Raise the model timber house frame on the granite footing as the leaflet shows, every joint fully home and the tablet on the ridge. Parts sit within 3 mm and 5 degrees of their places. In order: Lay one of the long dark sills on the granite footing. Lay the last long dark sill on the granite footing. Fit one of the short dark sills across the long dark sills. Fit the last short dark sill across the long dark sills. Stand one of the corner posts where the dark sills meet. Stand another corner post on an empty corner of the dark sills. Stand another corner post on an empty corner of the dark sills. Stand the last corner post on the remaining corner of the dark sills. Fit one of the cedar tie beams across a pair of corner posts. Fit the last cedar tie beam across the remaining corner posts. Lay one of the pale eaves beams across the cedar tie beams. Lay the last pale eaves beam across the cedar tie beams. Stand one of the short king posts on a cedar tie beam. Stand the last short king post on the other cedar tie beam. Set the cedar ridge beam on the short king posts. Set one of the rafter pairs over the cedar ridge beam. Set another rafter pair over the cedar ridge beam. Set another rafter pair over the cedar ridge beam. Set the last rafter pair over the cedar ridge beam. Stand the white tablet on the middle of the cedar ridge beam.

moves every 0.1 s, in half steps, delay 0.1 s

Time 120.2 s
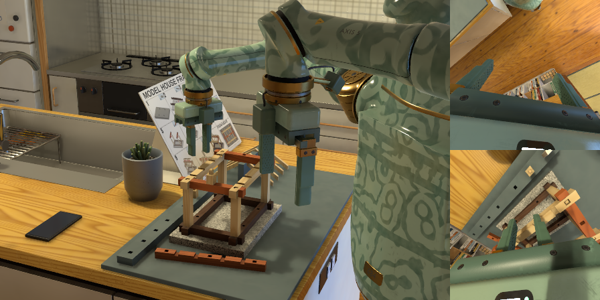C520 R482632617500600499578500562031e549574647 L519585456500600500535500406110e574533410

R483580572499442502500
R485584567501448503500
R488580551501458503500
R493566527501476503500
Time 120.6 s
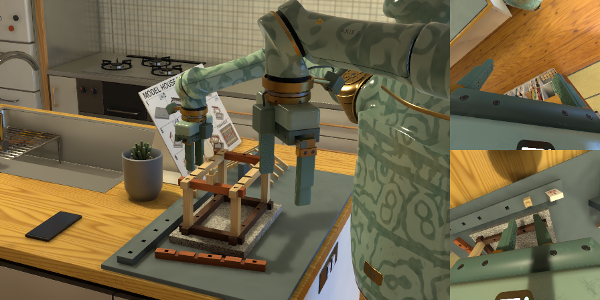C520 R479647630501600499551500586031e549575647 L519585456500600500535500406110e574533410

R497546509501490503500
hold
R501504498
hold
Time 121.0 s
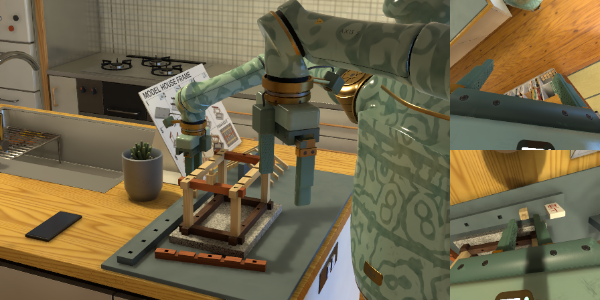C520 R478657634500600500540500591031e547577646 L519585456500600500535500406110e574533410

hold
hold
hold
R501498498
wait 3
R501510498
R503522497499498497500
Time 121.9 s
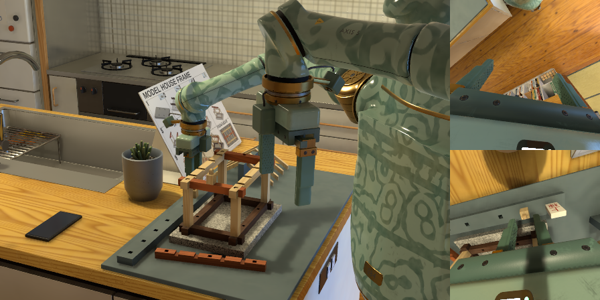C520 R478657634499600500541500591031e547577646 L519585456500600500535500406110e574533410

R503534497
R501538498
R500540500
R500534500
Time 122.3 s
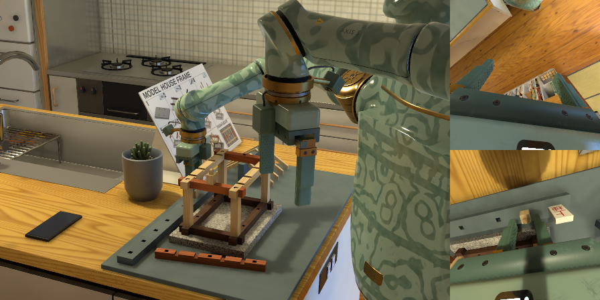C520 R479663633501600499540501592031e545579645 L519585456500600500535500406110e574533410

R502522501
hold
hold
hold
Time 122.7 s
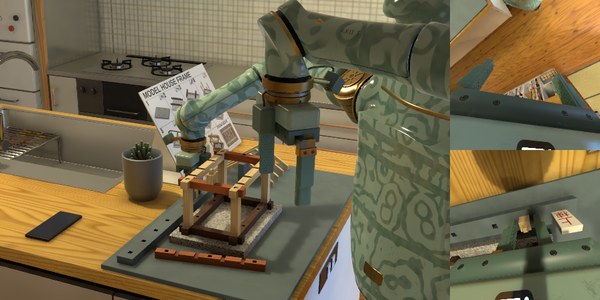C520 R479669633501600499540501592031e543581645 L519585456500600500535500406110e574533410

hold
R500498500500500500469
hold
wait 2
R500496500
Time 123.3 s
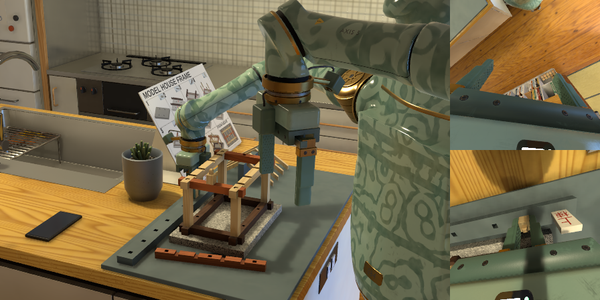C520 R479668633501600499540501592017e543581645 L519585456500600500535500406110e574533410

R500476500
R500452500
R503428499
R503410499e526482509
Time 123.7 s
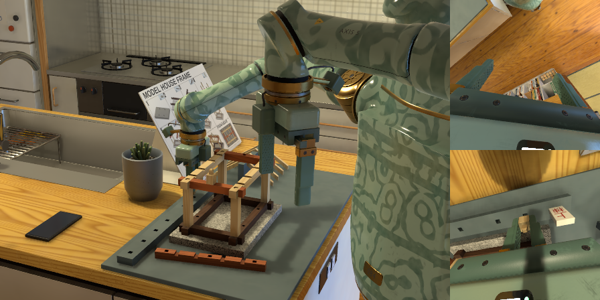C520 R478662633500600499540501592017e544579645 L519585456500600500535500406110e574533410

R504400499e525488509
R511400498
R530406492
R550414484
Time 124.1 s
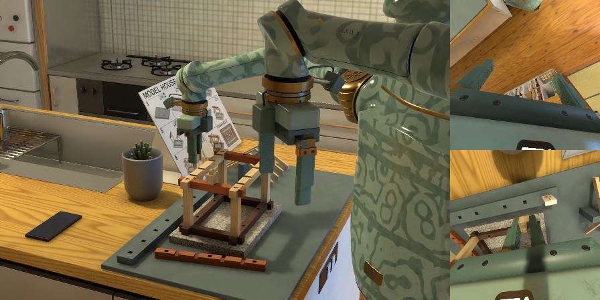C520 R480641633500600499540501592017e550575647 L519585456500600500535500406110e574533410

R565424478
R576436476
R586456471
R592476469
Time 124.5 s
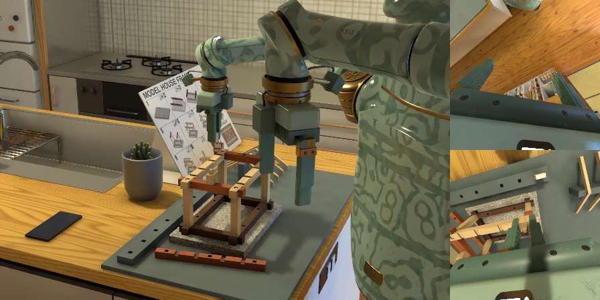C520 R494626629499600500540500592017e563569649 L519585456500600500535500406110e574533410

R584490472
R570502476
R544518484
R522532493
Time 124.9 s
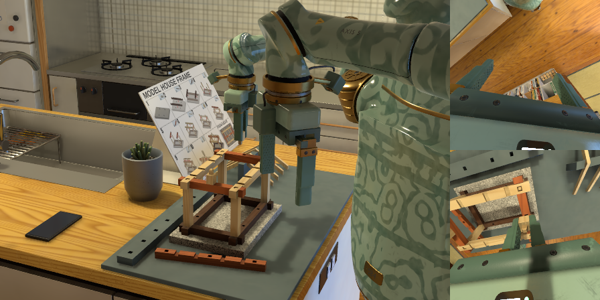C520 R510624623500600500540500592017e577563648 L520585456500600500535500406110e574533410

R507524498
hold
R501500498
hold
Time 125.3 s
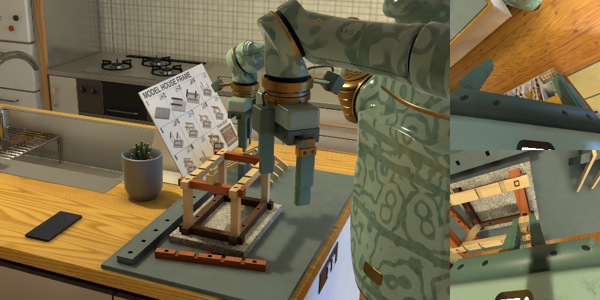C520 R511628623501600500540500592017e579563648 L519585457500600500535500406110e574533410

hold
R500506500
R500510500
R500512500e497512501
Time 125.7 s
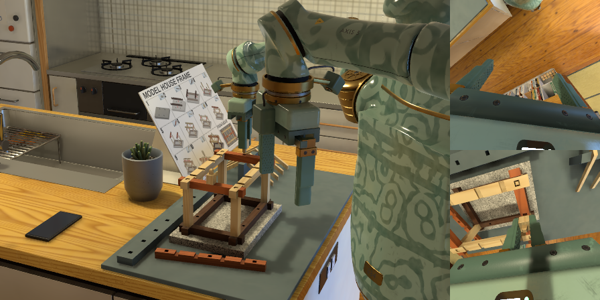C520 R511629623501600499540500592017e579563648 L519585456500600500535500406110e574533410

R500512500
R500512500
R500512500
R502512501
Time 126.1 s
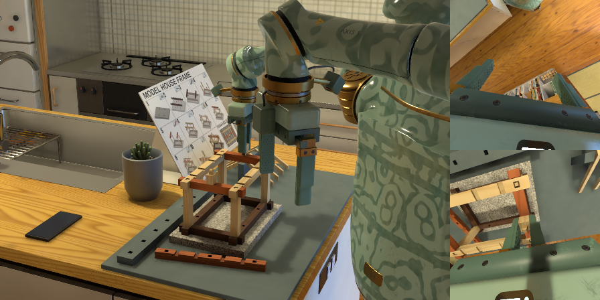C520 R511632623501600499540500592017e578565649 L519585456500600500535500406110e574534410

R502512501
hold
R500500500
hold
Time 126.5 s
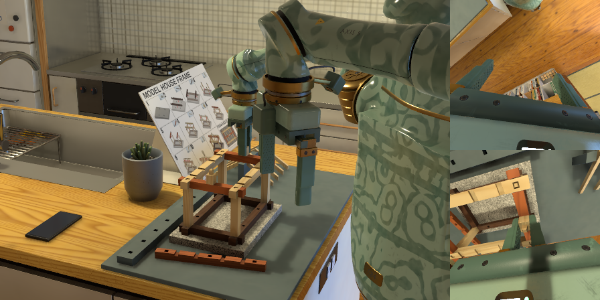C520 R511633623500600500540500592017e578566649 L519585456500600500535500406110e574533410

hold
hold
R503502499500500500514
hold
R500500500
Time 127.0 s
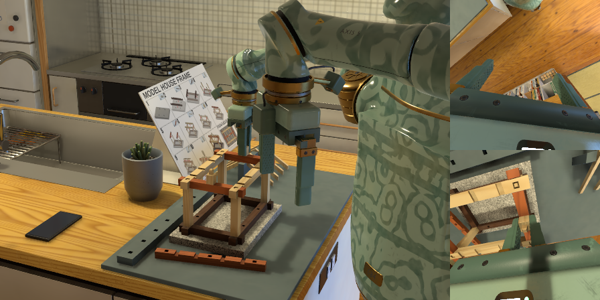C520 R511634623501600500540500592028e578566649 L519585456500600500535500406110e574534410

hold
R500494500
R502474501
R502448501
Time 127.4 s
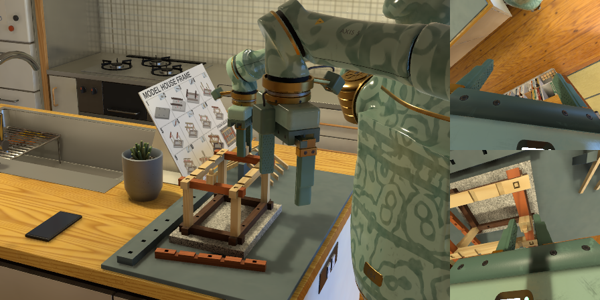C520 R511633623501600500540500592031e578566649 L519585456500600500535500406110e574534410

R500424500
R500410500e506476494
R500406500e505472493
R500412500e501468492
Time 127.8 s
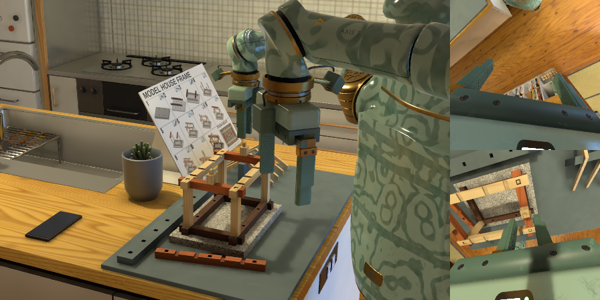C520 R511619623500600500540500592031e580561648 L519585456500600500535500406110e574533410

R500426500e499470491
R502446501
R502472501
R500490500
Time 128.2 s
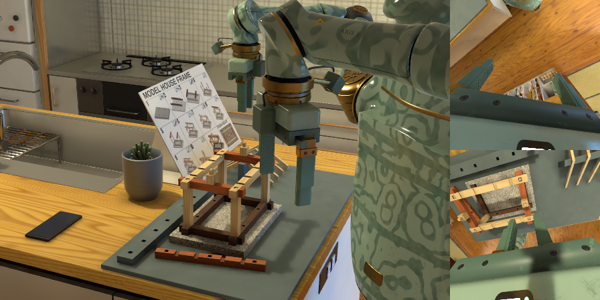C520 R511604623500600500540500592031e580555646 L519585456500600500535500406110e574533410

hold
R500500500
hold
hold
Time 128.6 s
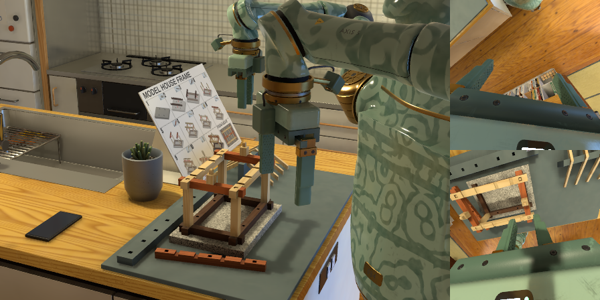C520 R511602623501600499540500592031e580554646 L519585456500600500535500406110e574533410

R502500501
hold
R502500501
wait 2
R502494501e505488498 L500496500
R502484501e506464494 L502484501e505478504
R502468501e507442492 L502468501e508460507
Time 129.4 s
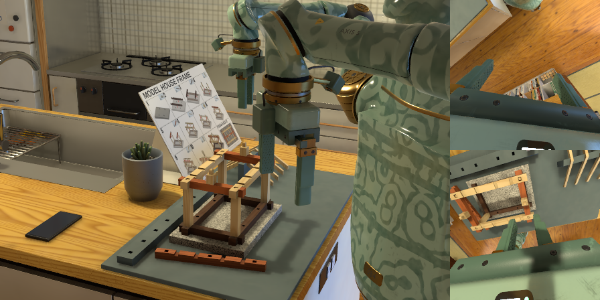C520 R511602623501600499540500592031e580554645 L519585456500600500535500406110e574533410

R502454501e506428489 L502452501e510450508
R502444501e506426489 L502444501e509448510
R500446500e505434491 L503446499e508450507
R500452500e503444497 L501454498e505456504
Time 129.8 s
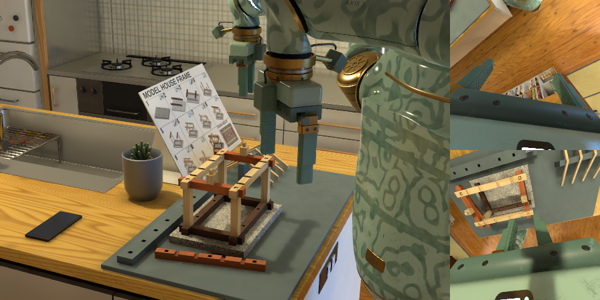C520 R511593623501600499540500592031e581540643 L520575457500600500535500406110e576524412

R501458498e501448498 L500460500e503458503
R500458500e501448498 L500458500e502456505
R500458500e501448498 L500458500e503456503
R500456500e501448498 L500458500e501456503
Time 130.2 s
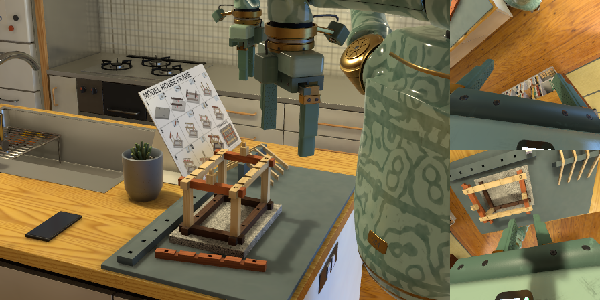C520 R511584623501600499540500592031e582528643 L520566456500600500535500406110e577514413

R500464500e500452500 L500466500e500460500
R500476500e498462499 L498478499e500470500
hold
hold
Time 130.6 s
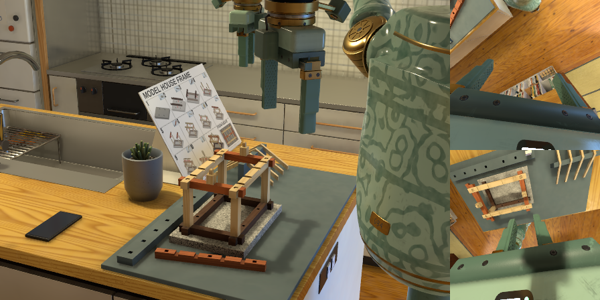C520 R511577623501600499540500592031e581518642 L520559456500600500535500406110e577506414

hold
R500498500
hold
B499498496
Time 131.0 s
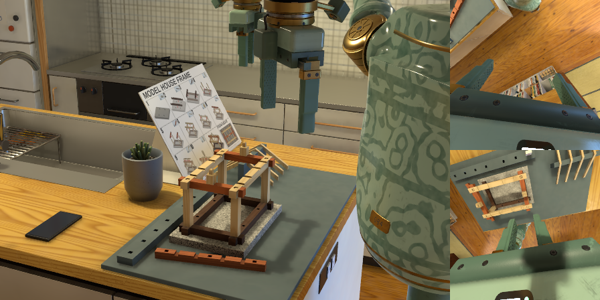C520 R511577623501600499540500592031e582518642 L519559456500600500535500406110e577506414

B494493483
B489488465
B485484454
B485484455
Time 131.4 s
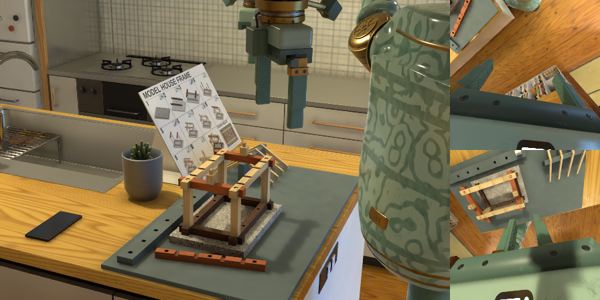C520 R520577632501600500546500589031e589518647 L516559466500600500528500404110e573506418

B489488467
R498496493502500501500
hold
hold
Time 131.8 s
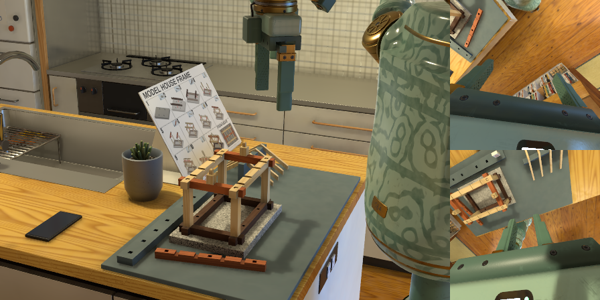C520 R532577646500600499553501585031e604518653 L516558480500600499521499402110e566506428

hold
R506502508
hold
hold
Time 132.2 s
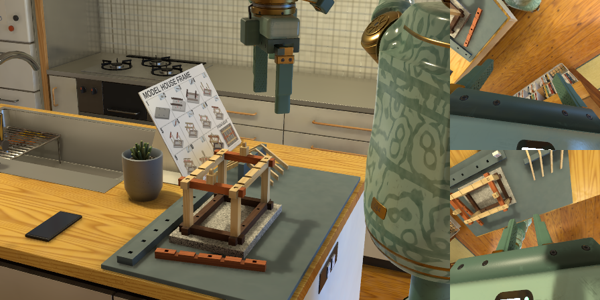C520 R531577645500600500552500585031e603518653 L515559479500600500521500402110e566506428

hold
Re501508504
Re499528515
Re496548524
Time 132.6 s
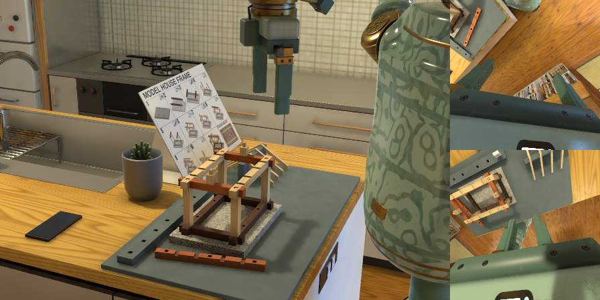C520 R531576644500600500552500585031e604518653 L515559478500600500521500402110e566506428

Re493558527
R500502500e490556524
R498504495e486552521
R491512478500498500500e476536515
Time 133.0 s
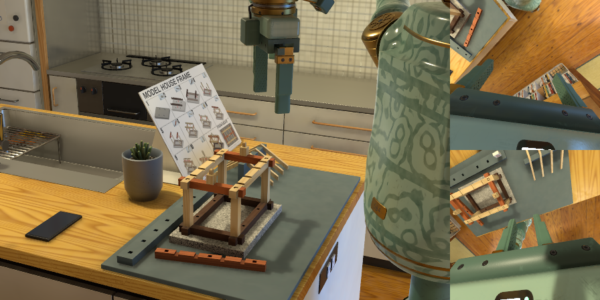C520 R531577644500600500552500585031e603529658 L515559478500600500521500402110e566506428

R479524457500494500500e462522512
R468538434501492498500e445518512
R459546418501492498500e421528513
R455550410500492500500
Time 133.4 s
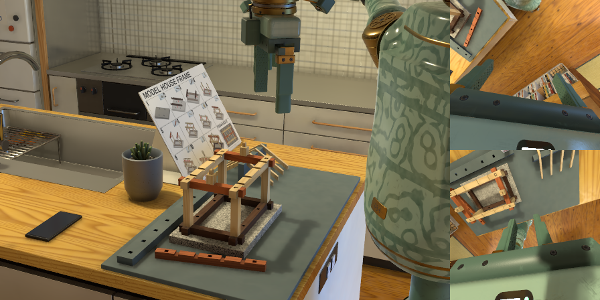C520 R526583634501600500549500587031e595535661 L515559478500600500521500402110e566506428

R454552408499490502500
R456552408499490502500
R455550410499490502500
R454552408500490500500
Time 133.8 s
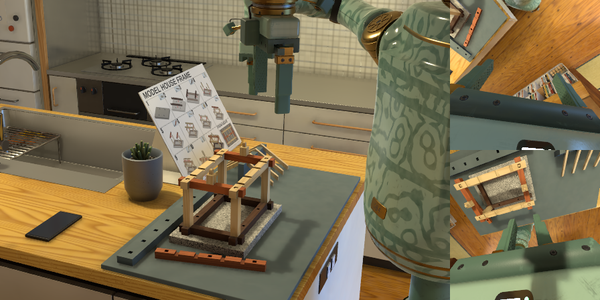C520 R517594615501600500543500590031e574546662 L515559478500600500521500402110e566506428

R454552408500490500500
R454552408499490502500
R455552410501490503500
R457550411501490503500
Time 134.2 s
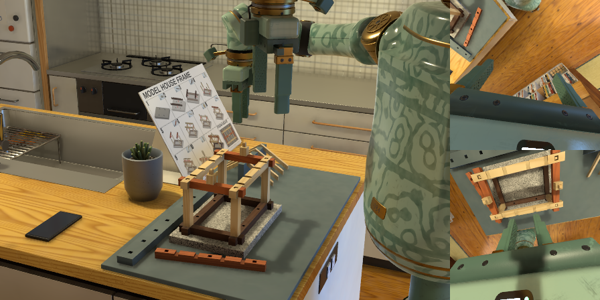C520 R507605595501600500537500593031e551566654 L515559478500600500521500402110e566506428

R455550410499490502500
R455552410499490502500
R455554410499490502500
R458560415499490502500
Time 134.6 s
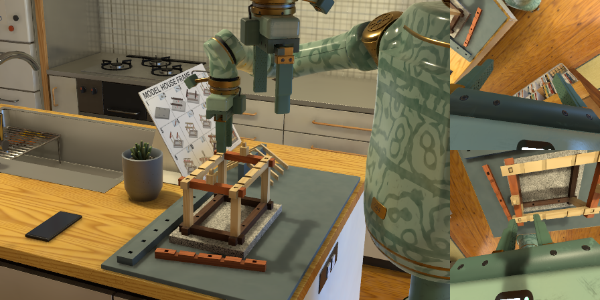C520 R499615579501600500531500595031e535579638 L515559478500600500521500402110e566506428

R461570423499492502500
R466580429499492502500
R467588437499492502500
R477596458
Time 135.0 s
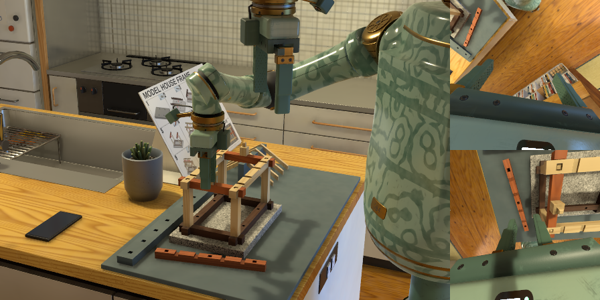C520 R490631560501600500524500597031e528591621 L515559478500600500521500402110e566506428

R487606476
R494608492499498504500
R497608501
R500588506
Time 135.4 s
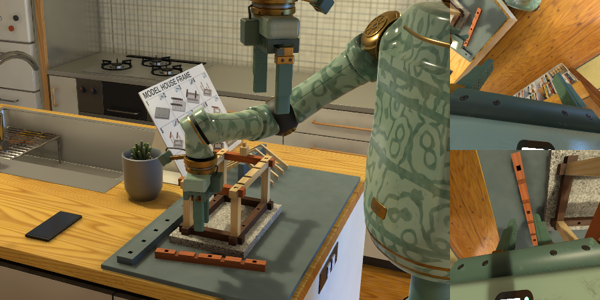C520 R487654554501600500523500597031e533604610 L515559478500600500521500402110e566506428

R500564506
R499536504
hold
hold
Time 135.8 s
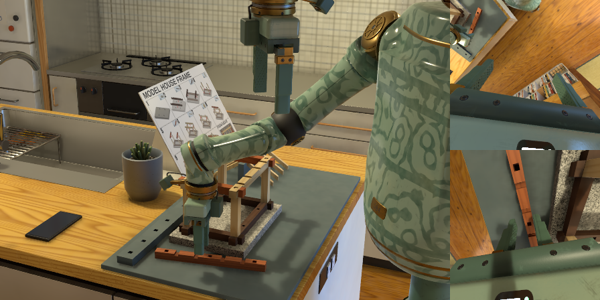C520 R487665554500600499522501597031e537610608 L515559478500600500521500402110e566506428

hold
hold
hold
R501500503
hold
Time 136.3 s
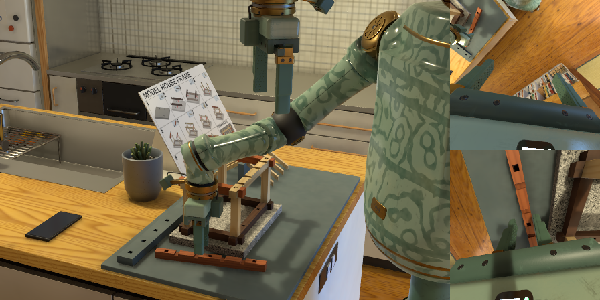C520 R487665555500600499522501597031e537610608 L515559478500600500521500402110e566506428

R501498503
hold
hold
R509512499499502497500
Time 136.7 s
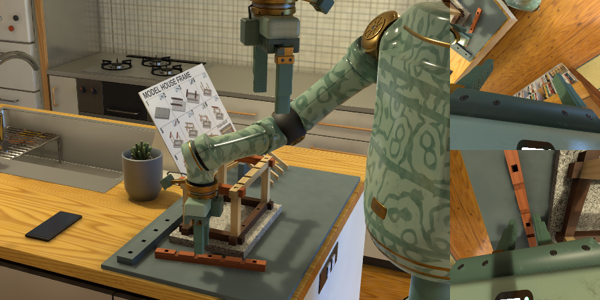C520 R487665555500600499522501597031e537610608 L515559478500600500521500402110e566506428

R515524499
R513526500498502499500
R504520499
R500520500
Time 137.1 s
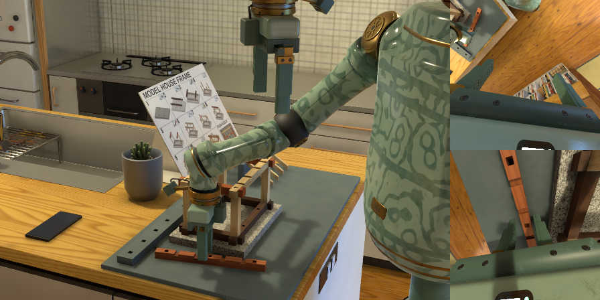C520 R489669555501600498524501597031e539611608 L515559478500600500521500402110e566506428

R501518498
R502512501
R502502501
hold
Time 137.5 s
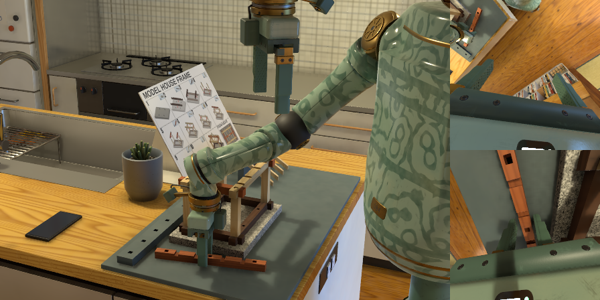C520 R489673555501600498524501597031e540612608 L515559478500600500521500402110e566506428

hold
R500498500500500500469
hold
R500500500
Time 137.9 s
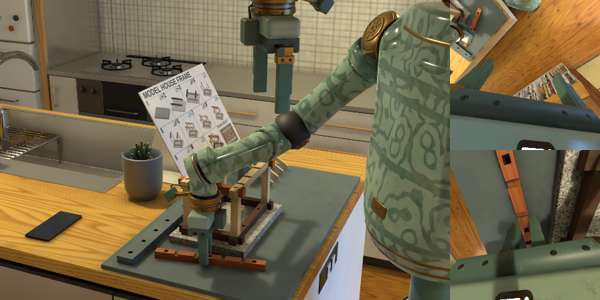C520 R489672555501600498524501597017e540612608 L515559478500600500521500402110e566506428

hold
R500494500
R500474500e499500502
R500446500
R502420501
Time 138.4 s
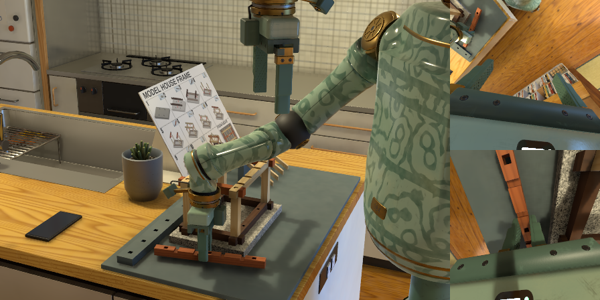C520 R489669555501600498524502597017e539612608 L515559478500600500521500402110e566506428

R501400503
R501392503
R502390507501504498500
R505394523501522498500
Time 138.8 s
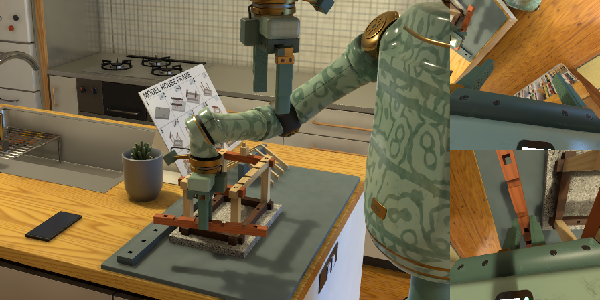C520 R489648555500600498524502597017e535606612 L515559478500600500521500402110e566506428

R511398540501542498500
R519406555501558496500
R522416565501568496500
R521436567501572498500e514438569
